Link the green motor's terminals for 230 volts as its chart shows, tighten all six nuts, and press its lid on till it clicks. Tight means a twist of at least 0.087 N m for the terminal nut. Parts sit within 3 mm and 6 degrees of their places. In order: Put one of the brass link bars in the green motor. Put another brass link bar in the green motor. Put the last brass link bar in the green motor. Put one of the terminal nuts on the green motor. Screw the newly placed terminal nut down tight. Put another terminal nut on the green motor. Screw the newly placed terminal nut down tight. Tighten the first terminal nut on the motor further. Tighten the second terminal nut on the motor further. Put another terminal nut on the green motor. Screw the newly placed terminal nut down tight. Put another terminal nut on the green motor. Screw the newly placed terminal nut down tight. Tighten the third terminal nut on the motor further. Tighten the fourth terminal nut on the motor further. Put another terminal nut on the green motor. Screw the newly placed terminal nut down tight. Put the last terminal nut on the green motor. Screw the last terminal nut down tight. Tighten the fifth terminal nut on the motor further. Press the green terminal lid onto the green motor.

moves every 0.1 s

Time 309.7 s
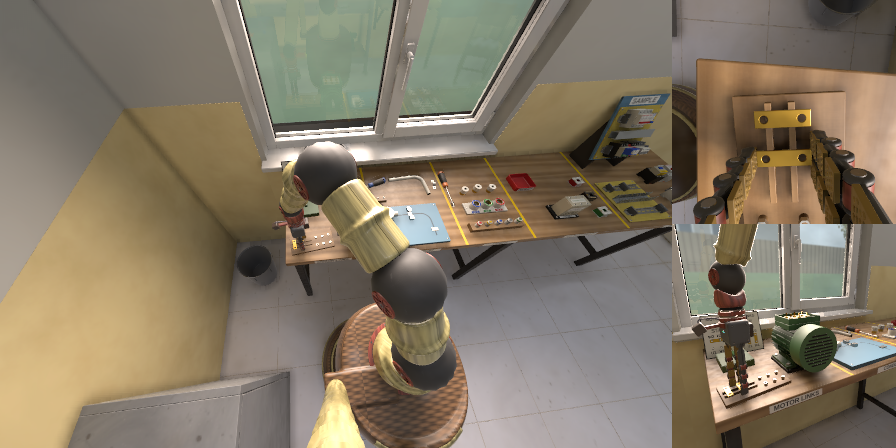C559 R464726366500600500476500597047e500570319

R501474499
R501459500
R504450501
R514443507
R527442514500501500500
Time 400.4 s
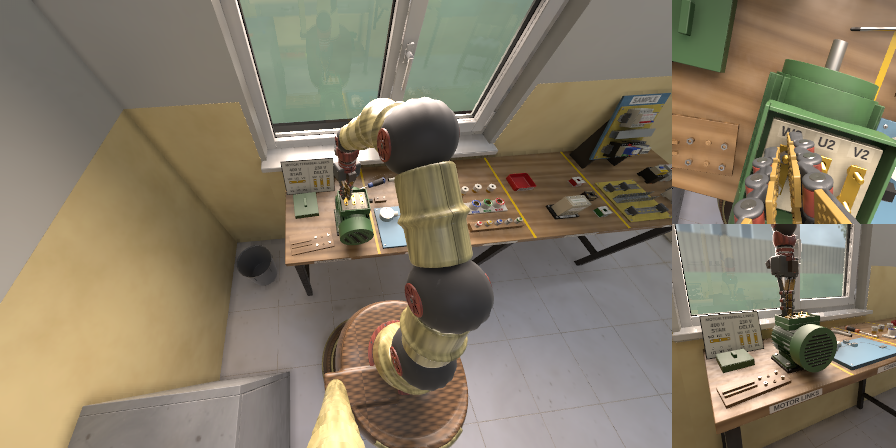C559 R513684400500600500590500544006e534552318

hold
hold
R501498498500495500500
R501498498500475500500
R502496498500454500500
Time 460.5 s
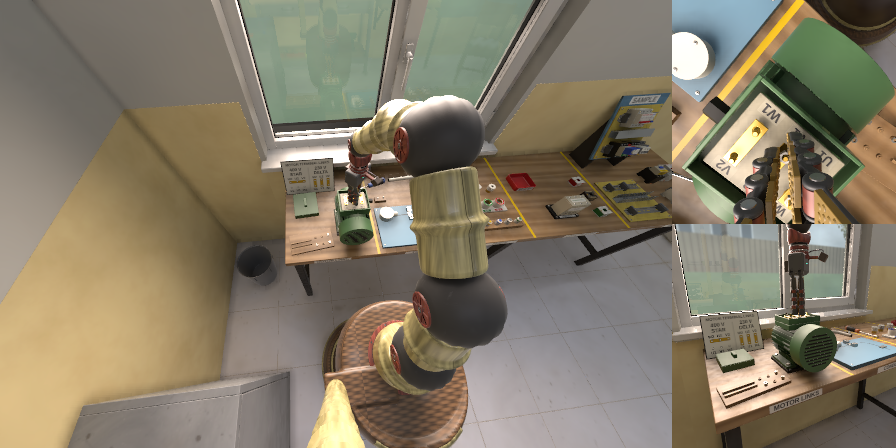C559 R523683394500600499436499423006e538549314

R501500499500562499500
R501500499500562500500
R501500499501562500500
R501500499500562499500
R501500499500562499500
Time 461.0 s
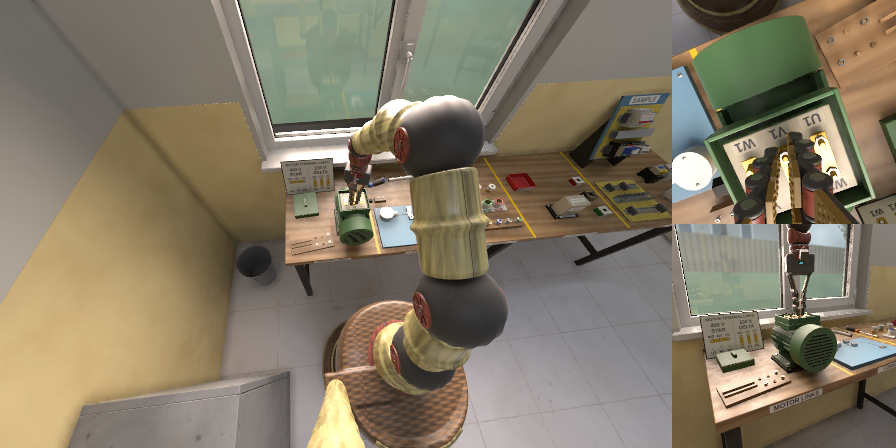C559 R523683394500600500405500532006e538548314

R501500499500562500500
R501500499501562500500
R501500500501562499500
R501500500500562499500
R501500500500562500500
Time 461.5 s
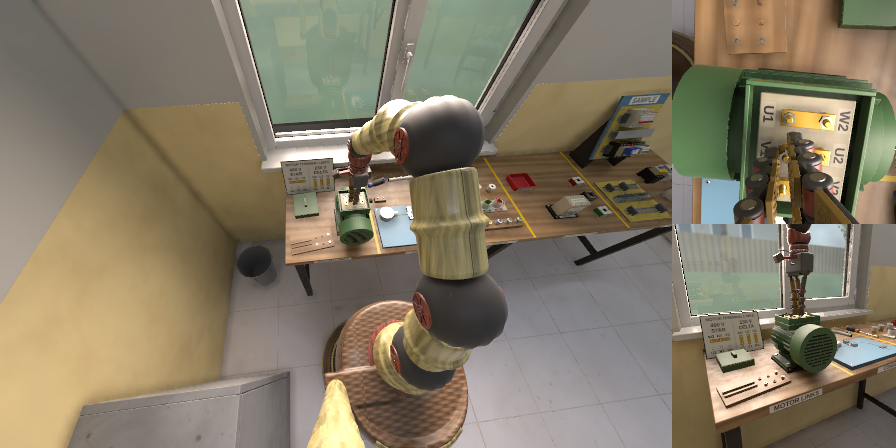C559 R523683394500600499485501599006e538548314

R501500500501562500500
R501500500501562499500
R501500500500562499500
R501499500500562499500
R501499500500558499510
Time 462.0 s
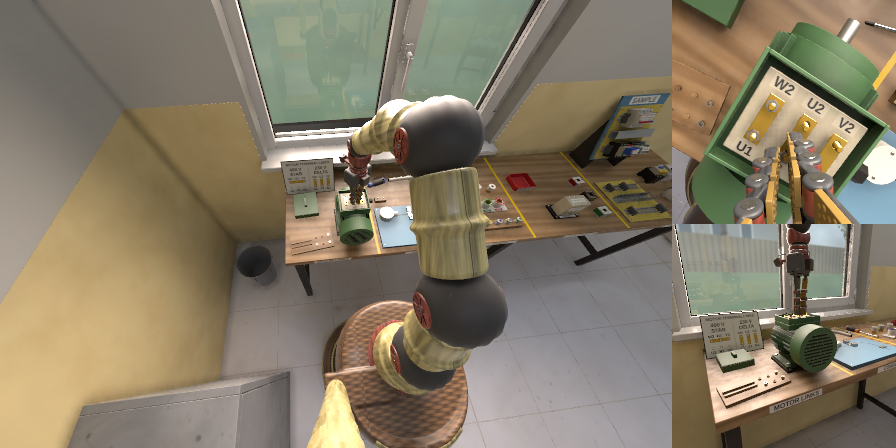C559 R522683394500600500581500558006e538548314

R501498500500537499508
R501498500501515500500
Re498500506
R501498499
hold
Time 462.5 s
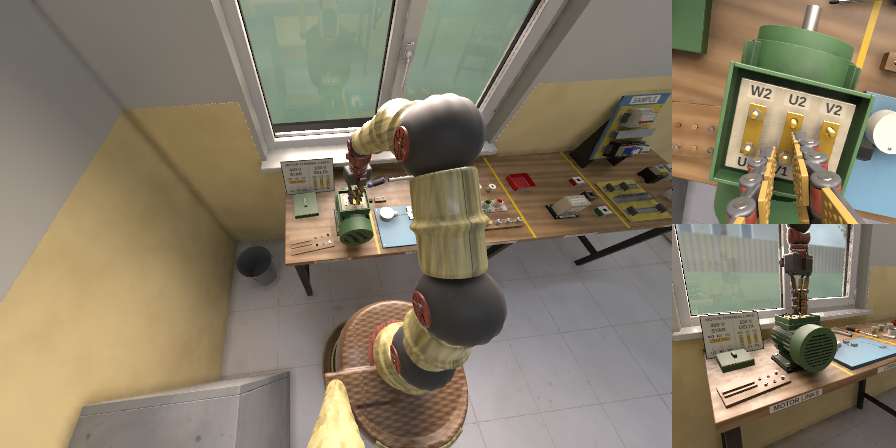C559 R522683394500600500592500539014e538548313

R501499498500496500500
R502496498500476500500
R502495498500454500500
R502495499500442500500
R501497499500439500500
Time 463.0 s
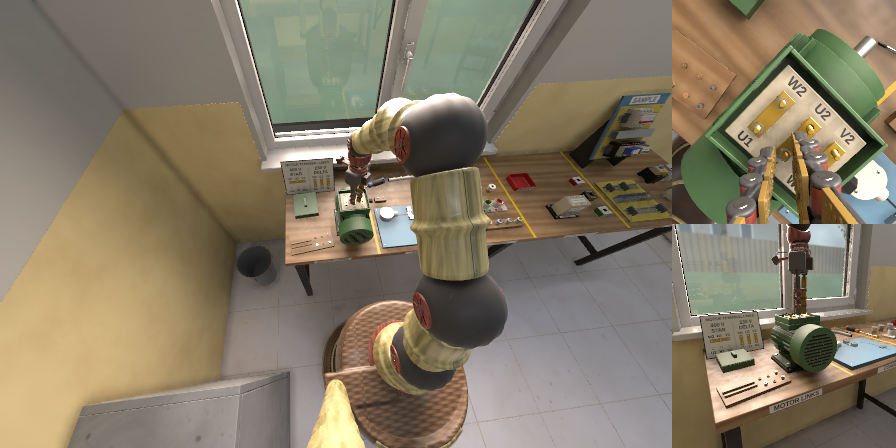C559 R522682394500600500550500587014e538547313

R501497499500439501500
R502498499500439501500
R502498499500439500500
R502499499500439500500
R501499500500439501500
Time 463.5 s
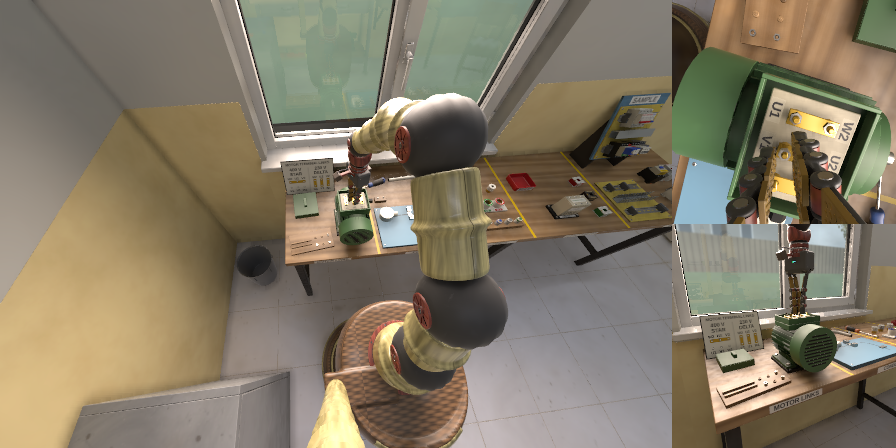C559 R523682394500600500446500584014e538547313

R502499500500439501500
R502498500500439500500
R502498499500440500500
R500498499500440501500
R501499499500439501500
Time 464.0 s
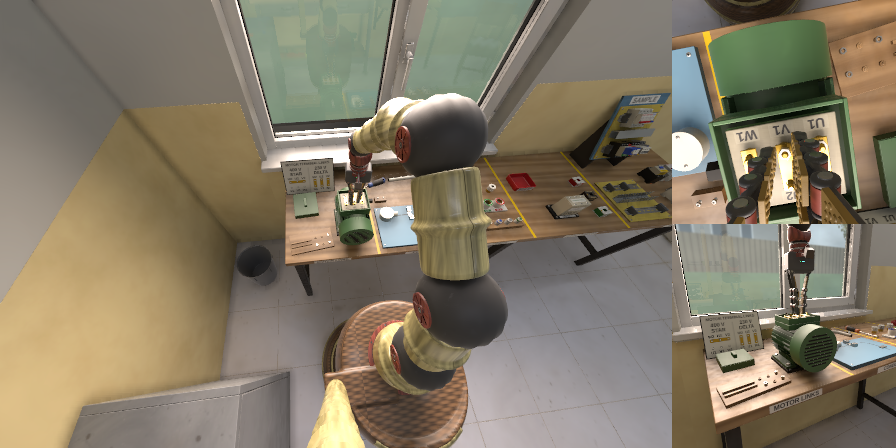C559 R523682394500600500400500491014e538548313

R501499500500439500500
R501499500500439500500
R500498500500439501500
R501498499500439501500
R501499499501439501500
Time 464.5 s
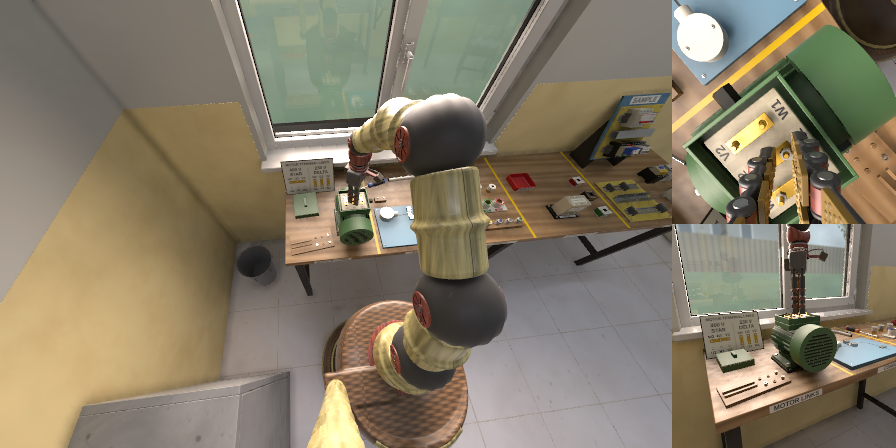C559 R523682394500600500462500407014e538548313

R501500499501439501500
R500501499500439500500
R500501499500439500500
R500501499500439500500
R501499499500444501486
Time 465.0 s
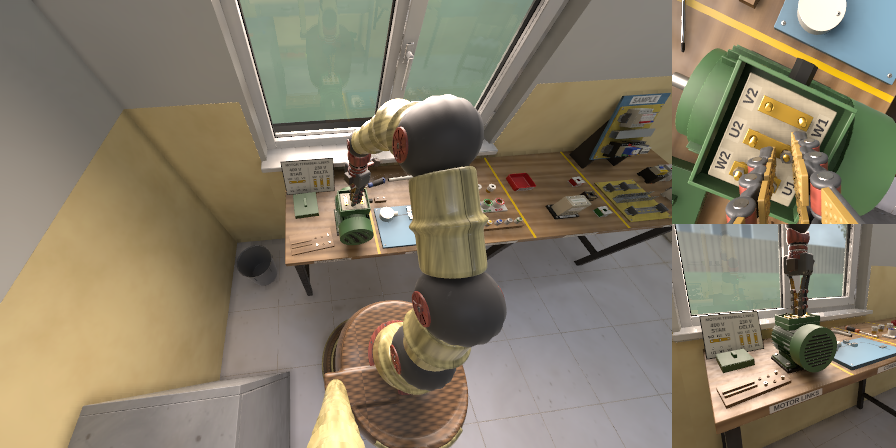C559 R522683394501600499564499424014e538548314

R501498498500464501500
R501498499501485501500
R501499499501497500500
hold
hold
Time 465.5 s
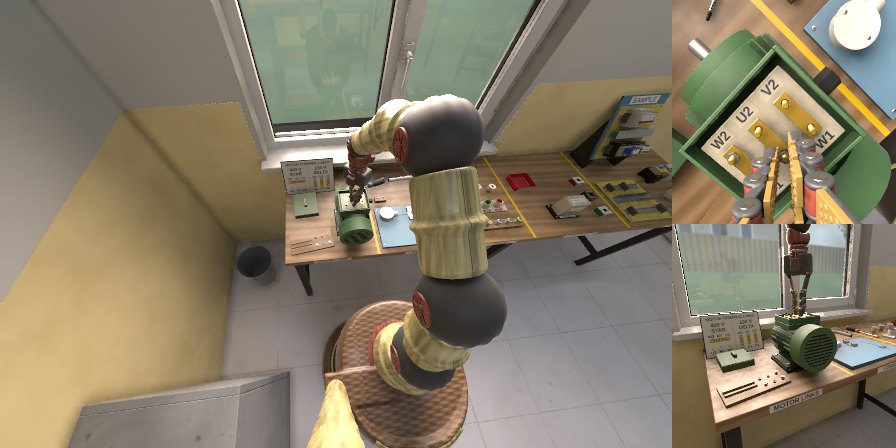C559 R522683394500600500580500440008e538548314

hold
hold
hold
hold
hold
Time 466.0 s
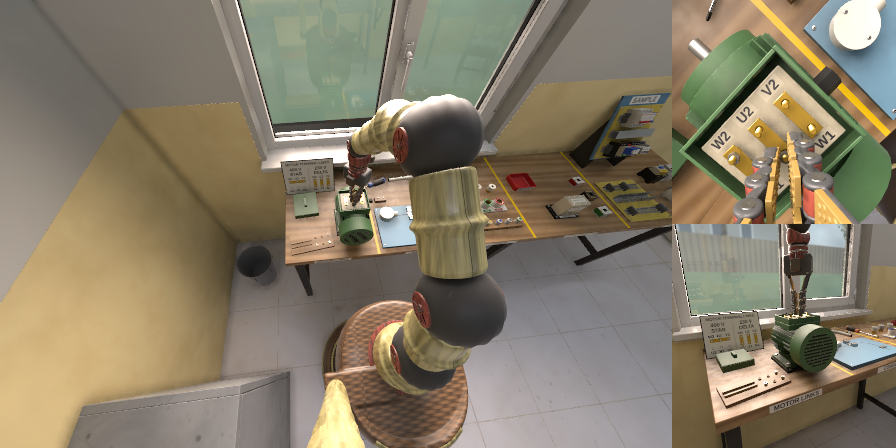C559 R522683394500600500580500440006e538548314

hold
R501498500500524500500
R501498500500549500500
R502498500500560500500
R502498500500561500500
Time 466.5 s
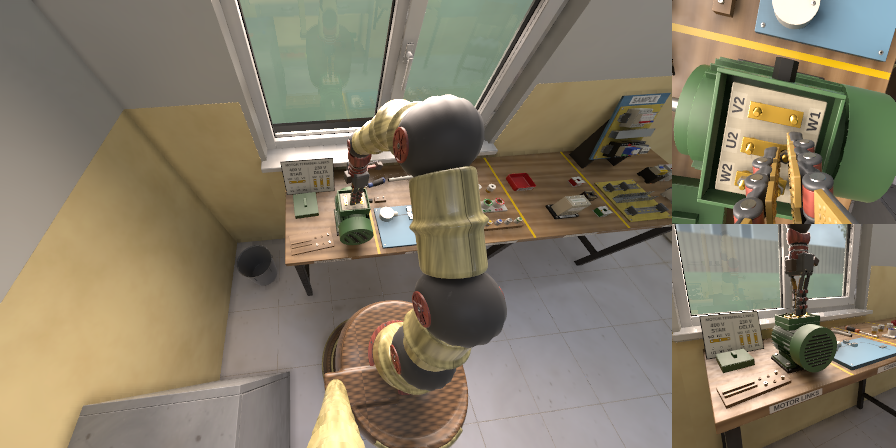C559 R522683394500600500527500404006e538548314

R502498500500561499500
R502498499500561499500
R501498499500561500500
R501498499500561500500
R501498499500561500500
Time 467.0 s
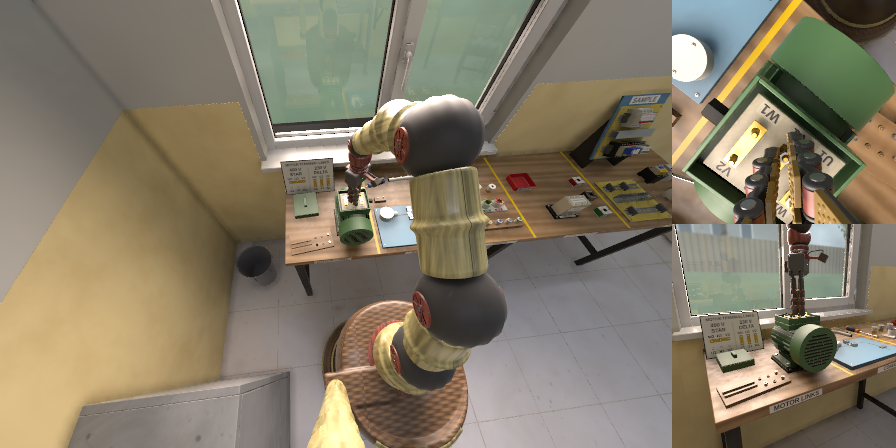C559 R522683394500600500427500432006e538548314

R501498499500561499500
R501498499500561499500
R501498499500561500500
R501498499500561500500
R501498499500561500500
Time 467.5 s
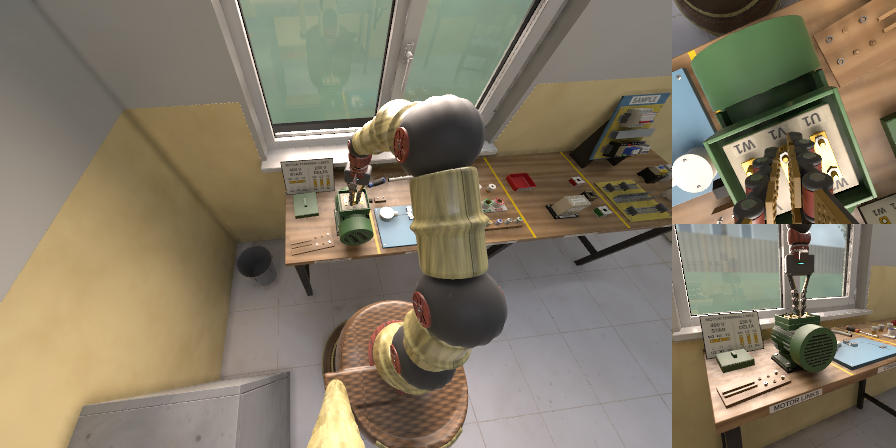C559 R523683394500600500406500534006e538548314

R501498499500561500500
R501498499501561500500
R501498499500561499500
R501498500500561499500
R501498500500561499500
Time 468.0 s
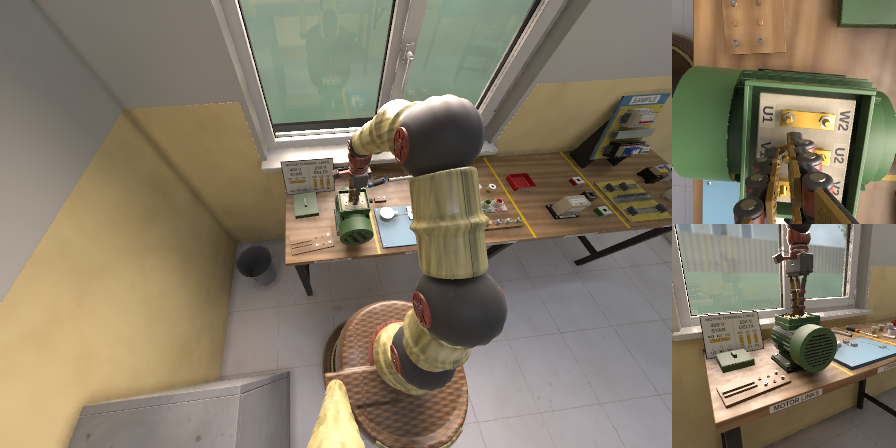C559 R523683394500600499487501599006e538548314

R501498500501561499500
R501498500501561499500
R501498500501561499500
R501497500501561499500
R501496500500556499510
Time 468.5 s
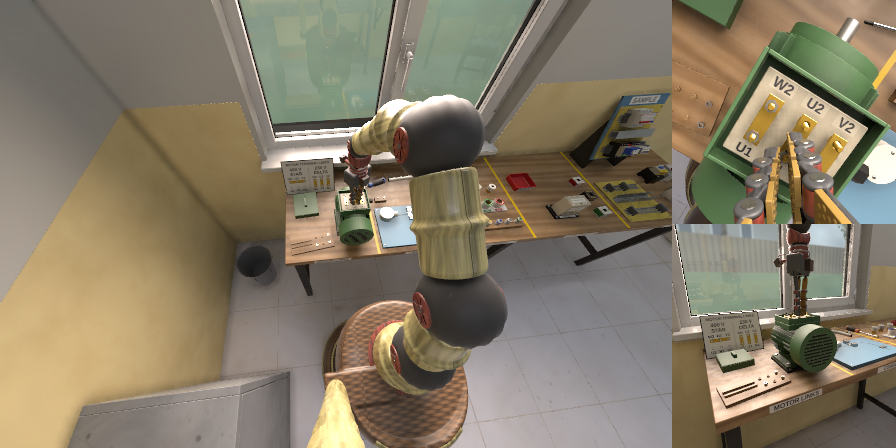C559 R522683394500600500582500558006e538548314

R501496500500536500508
R501496500501515500500
hold
hold
R501499498
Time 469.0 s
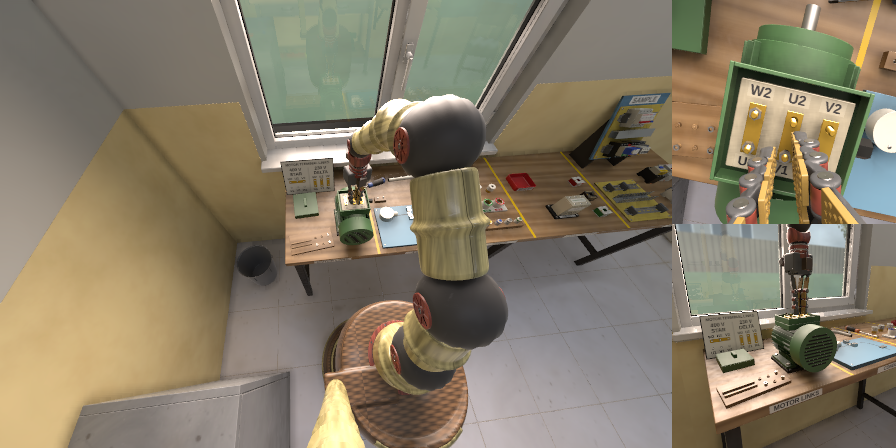C559 R522682394500600500592500538014e538548313

R501499498500495500500
R502498498500475500500
R502496499500454500500
R502496499500442500500
R501496499500439501500
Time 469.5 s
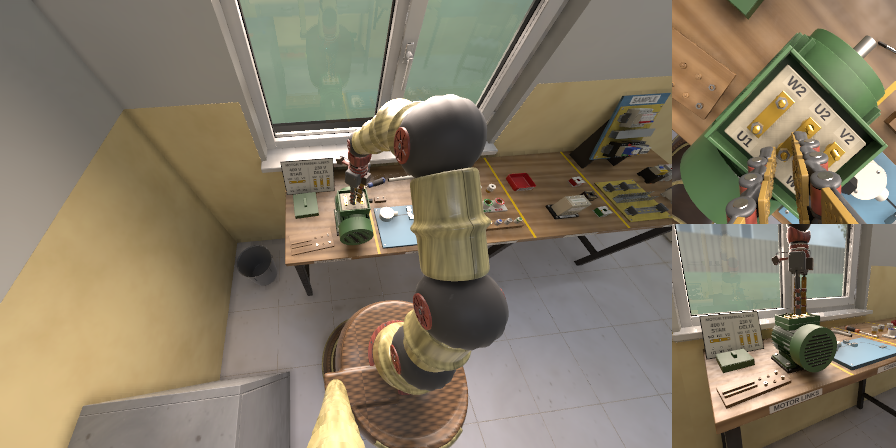C559 R522682394500600500550500587014e538548313

R501498499500439501500
R502498499500439500500
R502498499500439500500
R502498499500439501500
R502499499500439501500
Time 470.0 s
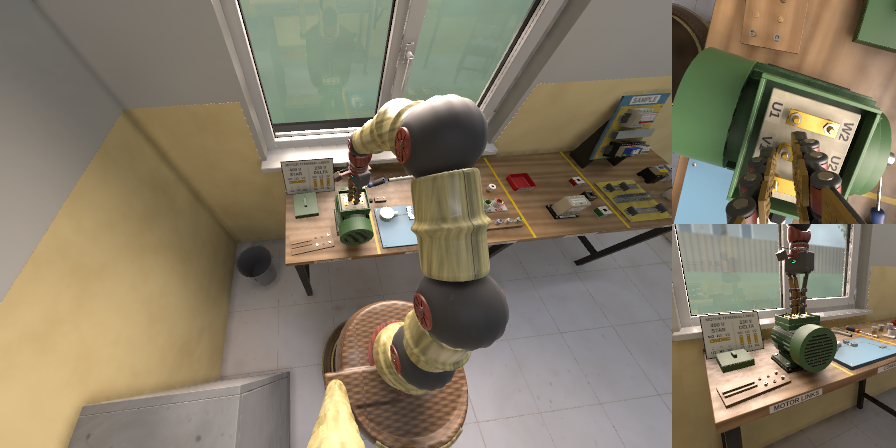C559 R523682394500600500446500584014e538548313

R502499500500439501500
R501498500500439500500
R501498500500440500500
R501498499500440501500
R501498499500439501500
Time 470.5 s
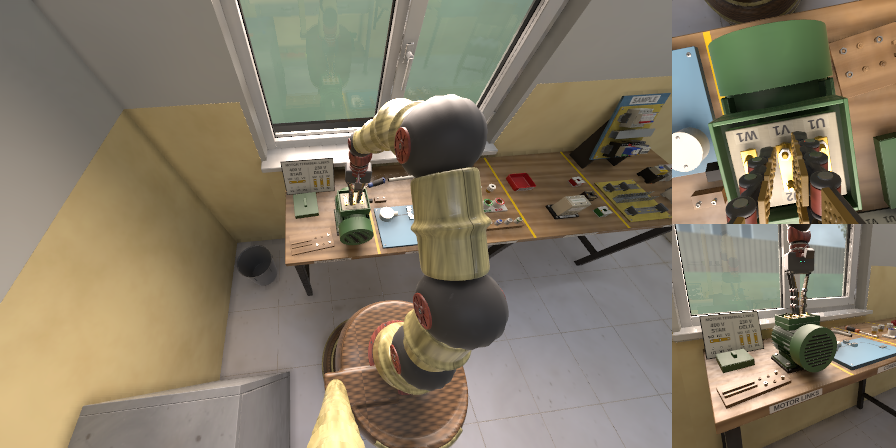C559 R523682394500600500400500491014e539548313

R501498500500439501500
R501499500500439500500
R501499500501439500500
R500499499501439501500
R500499499500439501500
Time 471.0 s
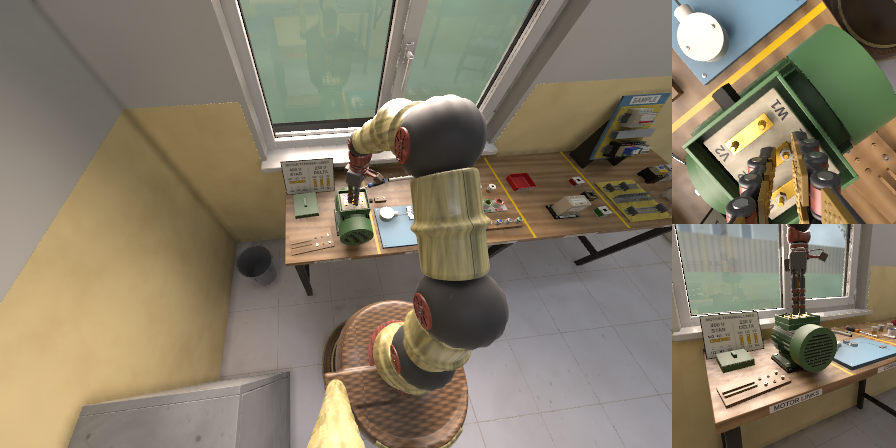C559 R522682394500600500462500407014e538548313

R501500499500439500500
R501501499500439500500
R500501499500439501500
R500500499500439501500
R501499498500444501486
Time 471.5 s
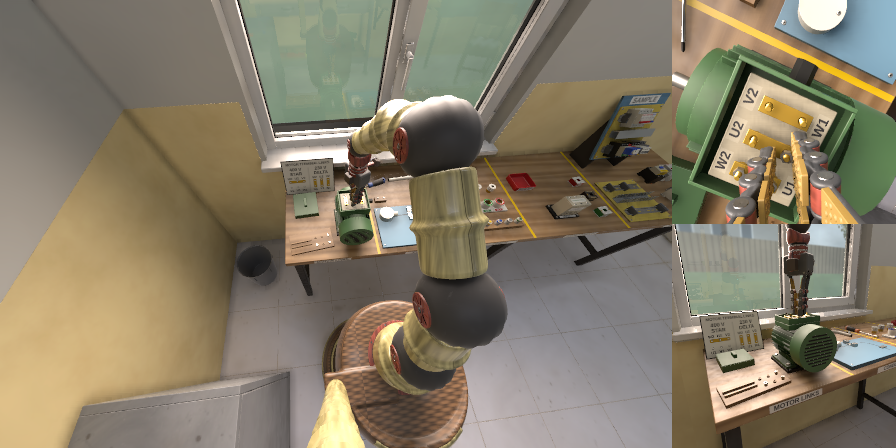C559 R522683394500600500564500424014e538549314

R501499498500464500500
R501499499501486500500
hold
R501498499500500500500
hold
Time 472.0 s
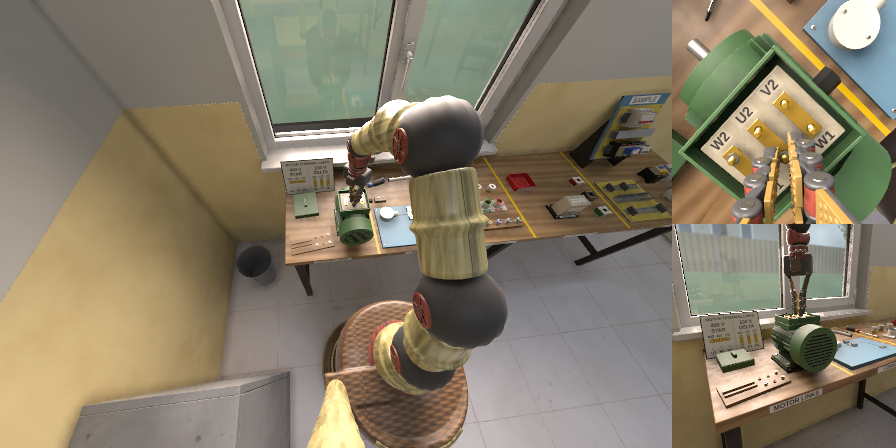C559 R522683394501600500579499439007e538549314

hold
hold
hold
hold
R501497499500524500500
